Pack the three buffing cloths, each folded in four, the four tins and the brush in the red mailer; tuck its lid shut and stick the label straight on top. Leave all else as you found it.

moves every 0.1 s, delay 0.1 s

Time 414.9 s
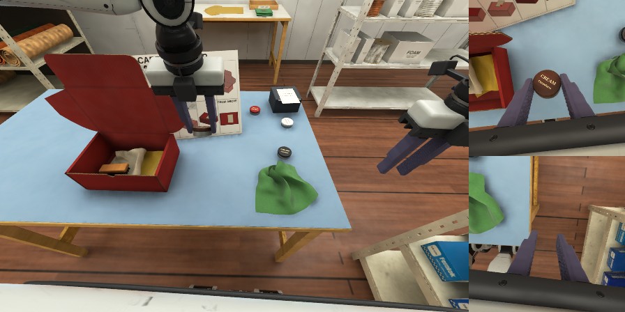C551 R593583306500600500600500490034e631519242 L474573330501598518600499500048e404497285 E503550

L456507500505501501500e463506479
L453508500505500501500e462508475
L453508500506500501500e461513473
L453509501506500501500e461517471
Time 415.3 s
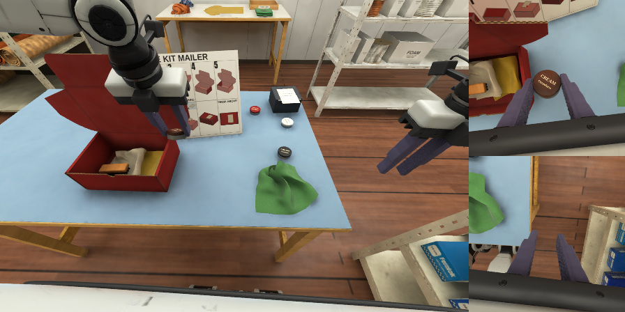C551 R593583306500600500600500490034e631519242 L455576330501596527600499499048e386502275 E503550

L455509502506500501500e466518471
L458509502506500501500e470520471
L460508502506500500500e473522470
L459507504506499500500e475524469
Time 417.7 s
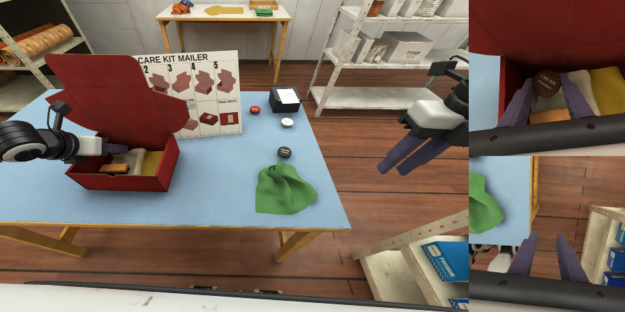C551 R593584306500600500600500490034e631519242 L398609344500578562600500499048e362532241 E503550

L500513502498500500500e500502507
L500511502e501504506
Re501502500 L500508501499500500510e501503504
L500504501500500500504
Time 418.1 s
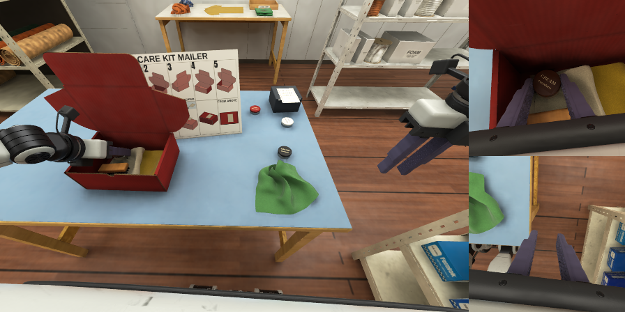C551 R593583306500600500600500490034e631519242 L398613345501580560600500499048e362532243 E503550

L500503500500500500510
hold
hold
hold
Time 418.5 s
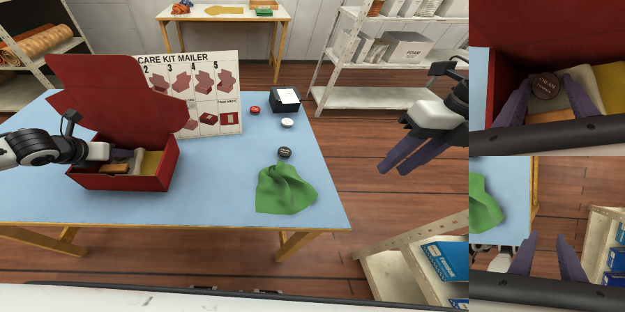C551 R593583306500600500600500490034e632520242 L398615345501580560600500499058e362533244 E503550

L500499500
hold
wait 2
L499484494498500500500
L500468487496500500500
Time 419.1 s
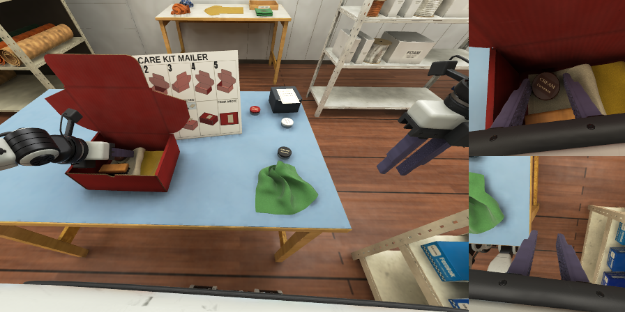C551 R593583306500600500600500490034e632520242 L398614344500580560600500499058e362533242 E503550

L504460482493500500500
L509459481491500500497
L514462481489500500497
L519468481489500500500
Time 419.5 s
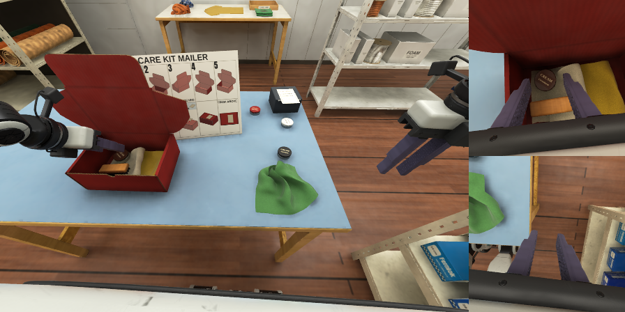C551 R593583306500600500600500490034e632520242 L400597337501586552600500499058e361532238 E503550

L523480481489501500500
L525491482489501500500
L530497483490500500500
L535498483491500501500
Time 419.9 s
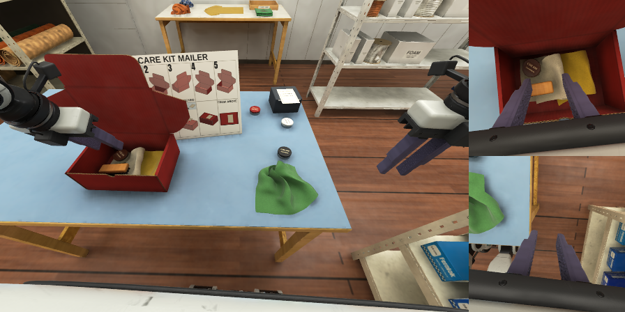C551 R593583306500600500600500490034e632520242 L410589329501593537600500498055e363528246 E503550

L540499484491500501497e512483531
L543499484491501500500e516482534
L544499485492501500500e519482534
L546500485492501500500
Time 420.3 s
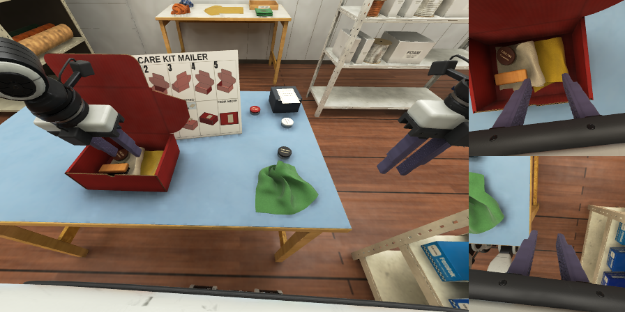C551 R593583306500600500600500490034e631520242 L428588322500597525600501498052e370520261 E503550

L545499486493501500500
L545499486494501499497
L543501486494500499500
L542502487495500499500
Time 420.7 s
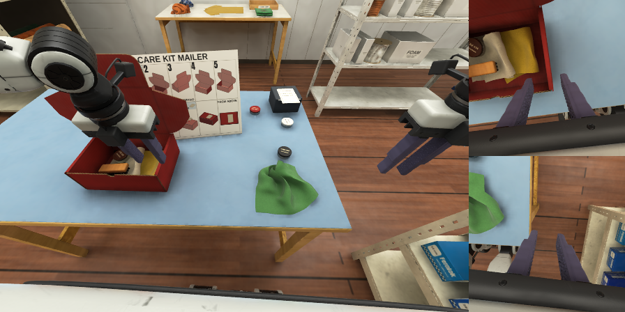C551 R593583306500600500600500490034e632520242 L448588316500599515600501497049e382515276 E503550

L543503488496501499500e532491527
L544504488496501499500e536492527
L545506488496500500500e538496527
L545508487496500500500e539499525
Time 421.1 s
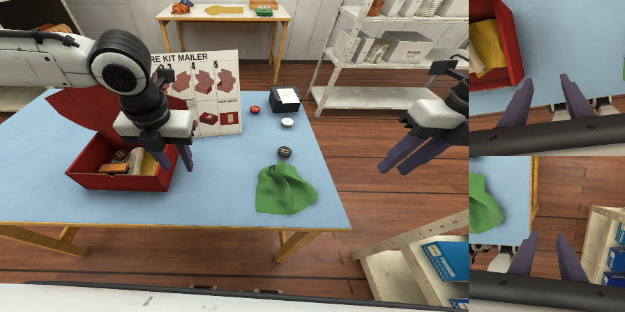C551 R593583306500600500600500490034e632520242 L467590310499600509600501497049e397512288 E503550

L545510488496501499500e539499521
L544510488497501499497
L542511489497500499500
L540512490497500499500
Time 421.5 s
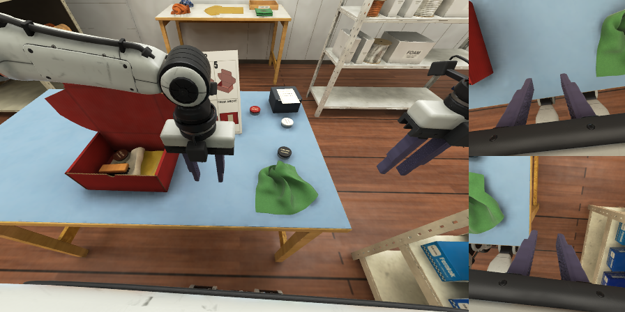C551 R593583306500600500600500490034e632520242 L486594305499600503600501496049e415513297 E503550

L537512491
L534512492499501499500
L530513493
L526514494
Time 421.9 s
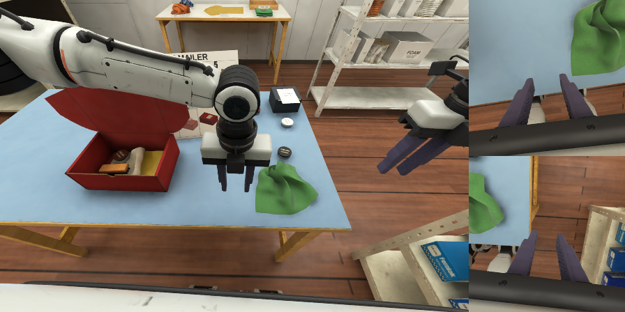C551 R593583306500600500600500490034e631520242 L502599301500600500600500495046e430517301 E503550

L524517494500501499500e524508503
L524519494e524508502
L522520495500501499500
L519519496500501498500
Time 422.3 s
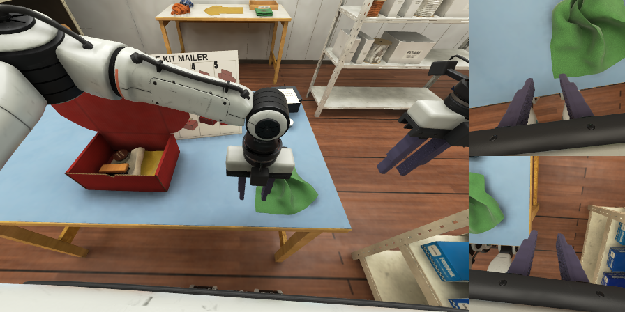C551 R593583306500600500600500490034e632520242 L513607299500600499600500494046e441521302 E503550

L514515497
L509511498
hold
hold
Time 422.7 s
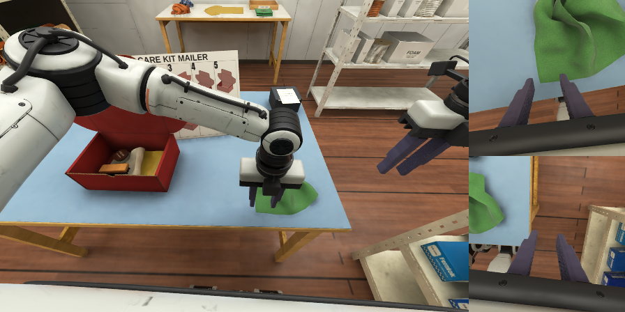C551 R593583306500600500600500490034e632520242 L518613297502600499600498494046e445524302 E503550

L500500500
hold
L500501500
L498508501
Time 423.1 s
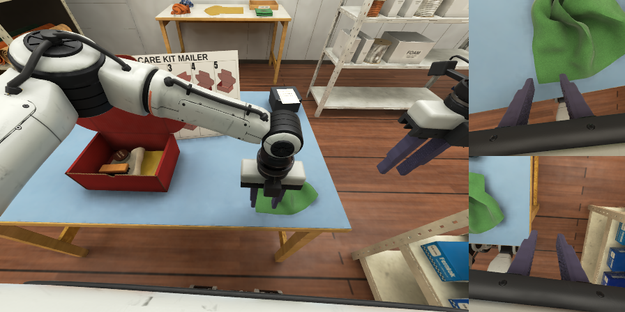C551 R593583306500600500600500490034e632520242 L518613297502600500600498494046e445525302 E503550

L497514501
L498514501
L499511500
L500508500
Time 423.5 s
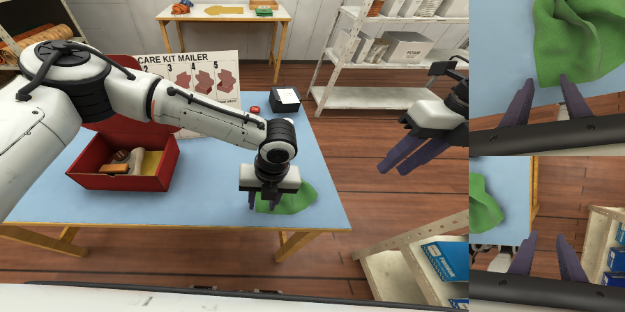C551 R593583306500600500600500490034e632520242 L517619298502600499600498494046e445528302 E503550

L500506500
L500504500
L500503500
L500503500500500500496
hold
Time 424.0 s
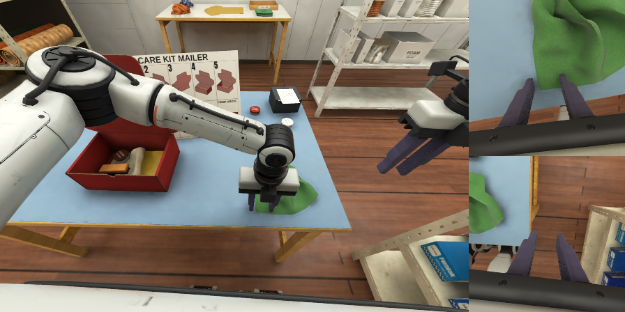C551 R593583306500600500600500490034e632520242 L518621298502600500600498493046e445529303 E503550

hold
hold
L501503500
L501503500500500501496
L501503499500500501492
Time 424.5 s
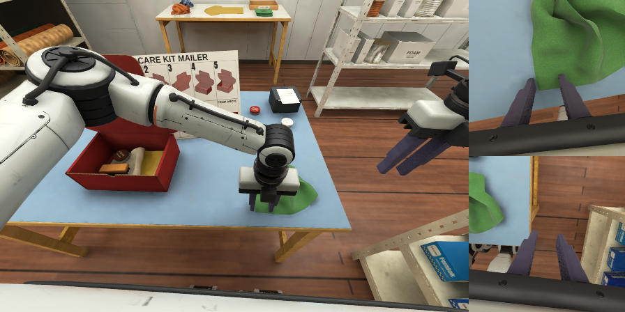C551 R593583306500600500600500490034e632520242 L518621298503600500600497493038e446529303 E503550

L501503499
L501503499500500500496
L502503499
L502503499500500501497
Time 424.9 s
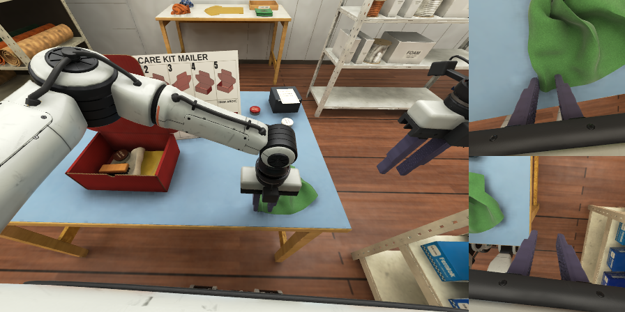C551 R593583306500600500600500490034e632520242 L519621298503600500600497494030e446529303 E503550

L502503499
L502503499500500501496
L502503499
L502503499500500500496
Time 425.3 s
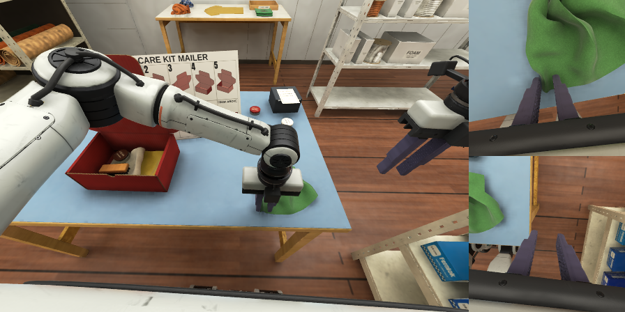C551 R593583306500600500600500490034e632520242 L520621298502600500600498494022e447529302 E503550

L503503499
L502503499500500500496
L502503500
L502503500500500501493
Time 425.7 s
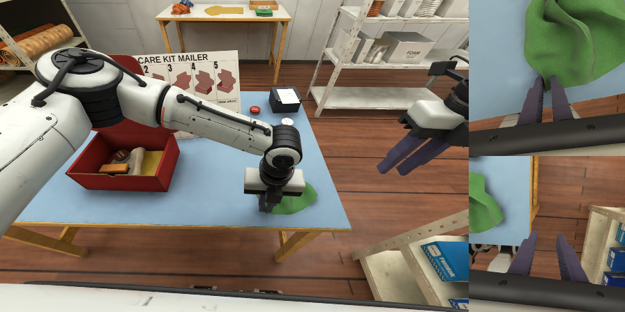C551 R593583306500600500600500490034e632520242 L521621298503600500600497494014e448529302 E503550

L503503499500500501493
L504502499
L504502499
L503502499
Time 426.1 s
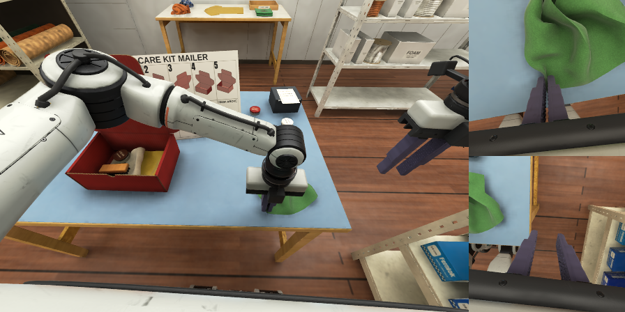C551 R593583306500600500600500490034e632520242 L522620298502600500600498494005e450529302 E503550

L502501499
hold
L501501500
hold
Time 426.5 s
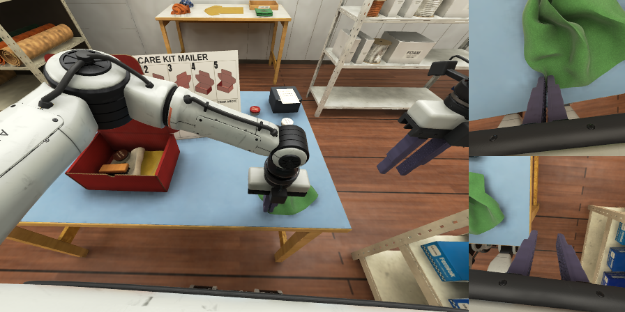C551 R593583306500600500600500490034e632520242 L523620297502600500600498494004e450530302 E503550

hold
L500495500e499495500
L501487500e501489499
Re499497500 L501478502500500501495
L502471502
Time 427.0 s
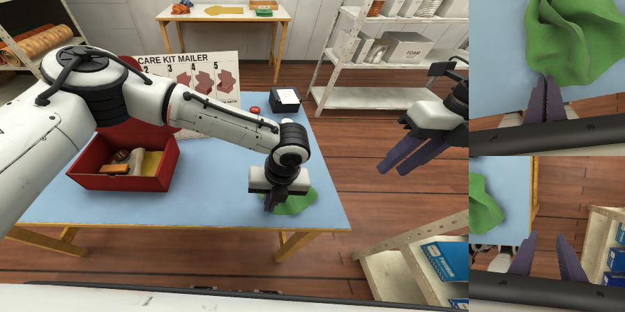C551 R593583306500600500600500490034e631519242 L523616297501600500600499494004e450525302 E503550

L502466503500499501500
L501467503
L500469504500499501500
L500472504
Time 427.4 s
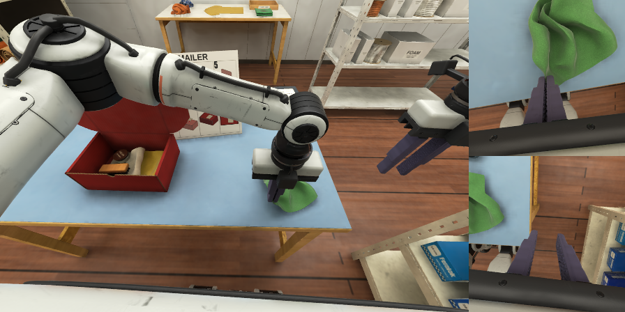C551 R593583306500600500600500490034e631519242 L524602299500600500600500495003e450519301 E503550

L500473505499499500500
L499473506500498500500
L499474507
L499474507500499500500e499485496
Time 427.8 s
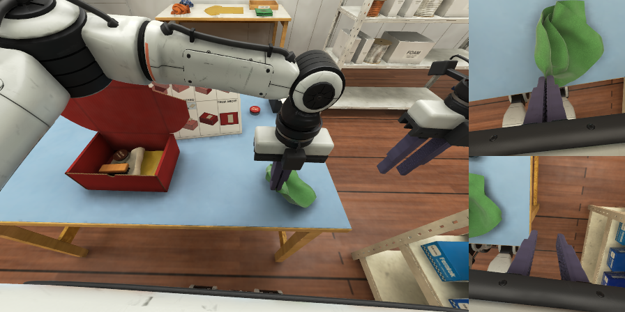C551 R593583306500600500600500490034e631519242 L523590301500600500600500497003e448514300 E503550

L499474507
L499473507500499500500
L498474506500499501500
L497474505500499501500
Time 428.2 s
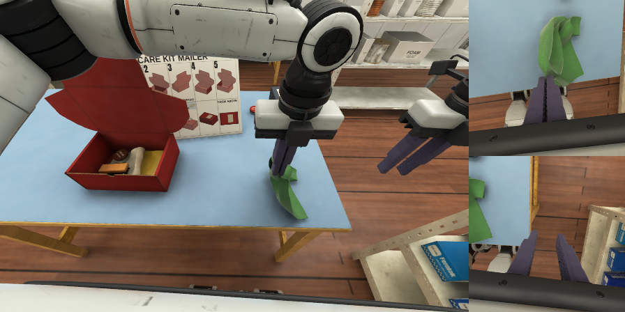C551 R593583306500600500600500490034e631519242 L523578304500600500600500498003e448508298 E503550

L497472504
L496469503
L494468503
L493469502e495484494
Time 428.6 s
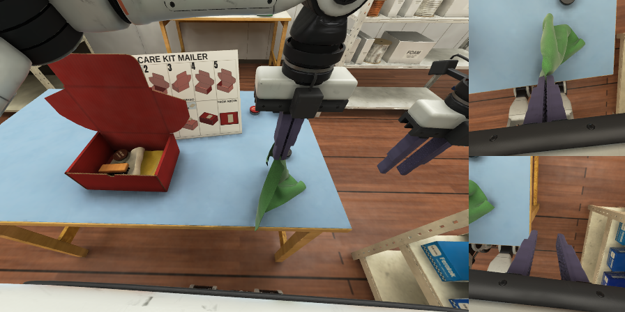C551 R593583306500600500600500490034e631519242 L521565306500600500600500498003e447503296 E503550

L493475502
L495483501
L498492501
hold
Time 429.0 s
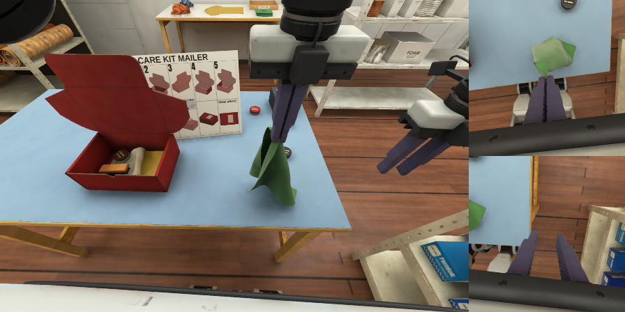C551 R593583306500600500600500490034e631519242 L519556307500600500600500498003e445499295 E503550

hold
hold
hold
hold
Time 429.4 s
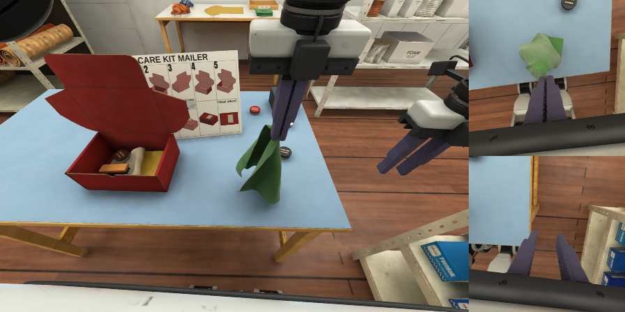C551 R593583306500600500600500490034e631519242 L519556307500600500600500499003e445499295 E503550

hold
hold
hold
hold
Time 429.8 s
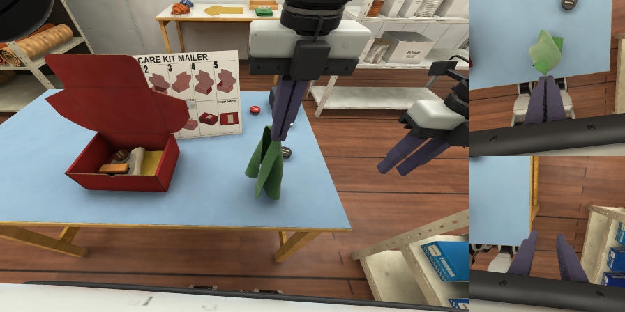C551 R593583306500600500600500490034e631519242 L519556307500600500600500498003e445499295 E503550

hold
hold
hold
hold
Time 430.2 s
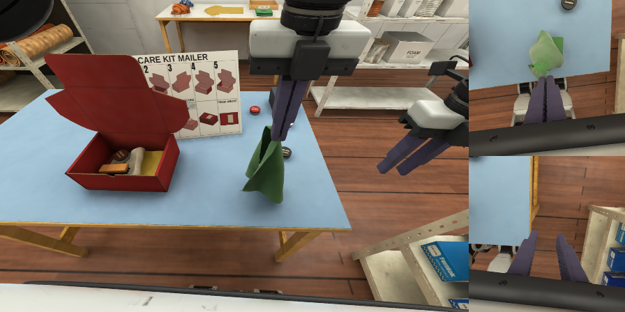C551 R593583306500600500600500490034e631519242 L519556307500600500600500498003e445499295 E503550

hold
hold
hold
hold
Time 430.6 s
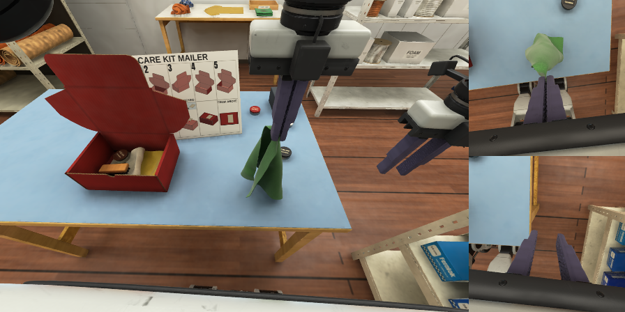C551 R593583306500600500600500490034e631519242 L519556307500600500600500498003e445499295 E503550

hold
hold
hold
hold
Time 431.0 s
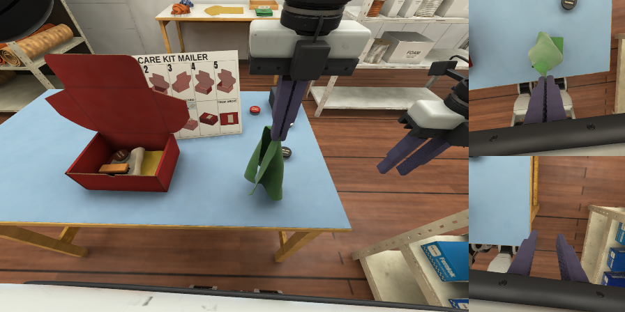C551 R593583306500600500600500490034e631519242 L519556307500600500600500498003e445499295 E503550

hold
hold
hold
hold
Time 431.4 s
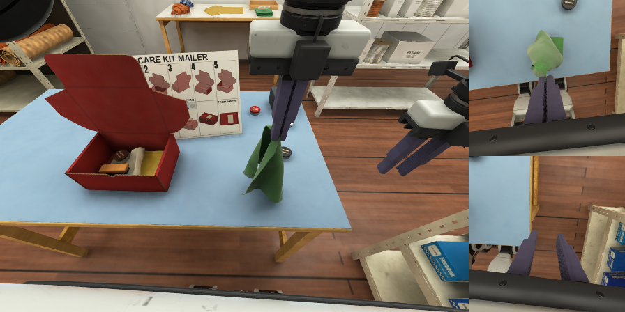C551 R593583306500600500600500490034e631519242 L519556307500600500600500498003e445499295 E503550

hold
hold
hold
hold
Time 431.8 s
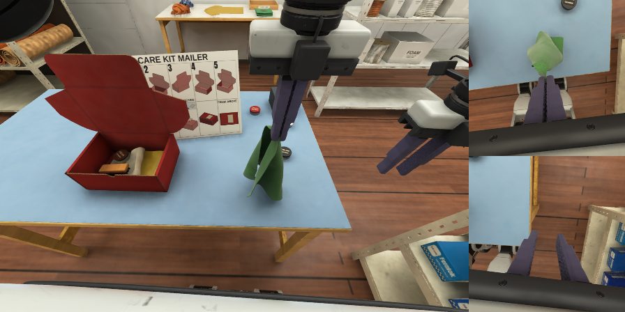C551 R593583306500600500600500490034e631519242 L519556307500600500600500498003e445499295 E503550

hold
hold
hold
hold
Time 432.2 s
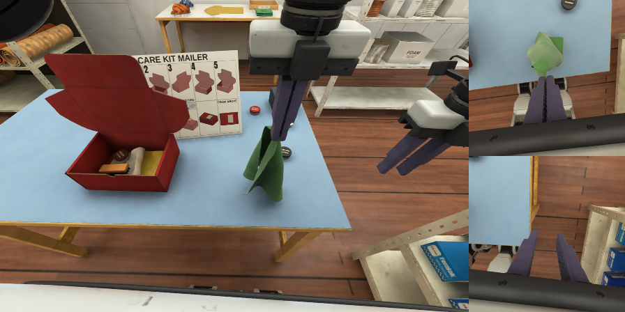C551 R593583306500600500600500490034e631519242 L519556307500600500600500498003e445499295 E503550

hold
hold
L500498500500496500500
L500497501500492500500
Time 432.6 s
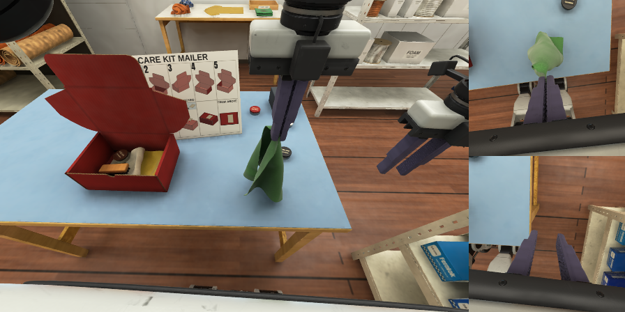C551 R593583306500600500600500490034e631519242 L519556307500600500600500499003e445499295 E503550

L500497501500489500500
L500497501500487500500
L500496502500486500500
L500496502500485500500
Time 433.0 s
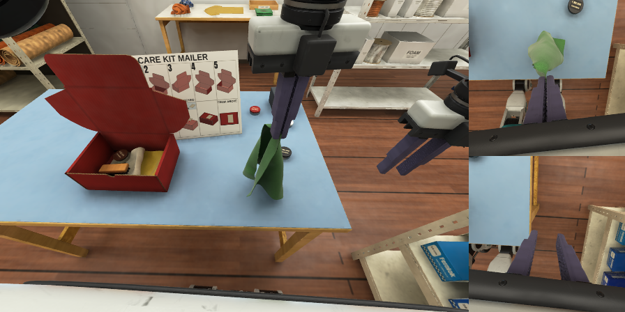C551 R593583306500600500600500490034e631519242 L519554307500600500599500517003e446497294 E503550

L500496502500484500500
L500495502500484500500
L500495502500483500500e501492495
L500495502500482500500
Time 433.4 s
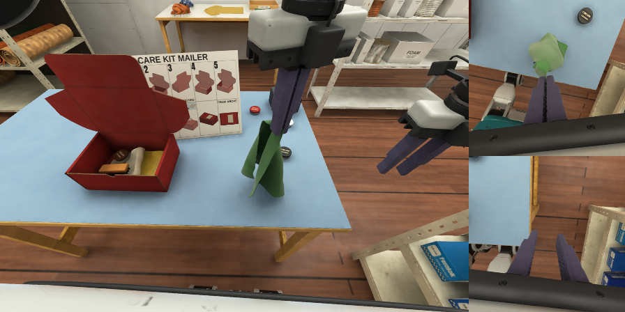C551 R593583306500600500600500490034e631519242 L519552308500600500592500540003e446495293 E503550

L500494503500481500500
L500494503500481500500
L500495502500481500500
L500495502500481500500
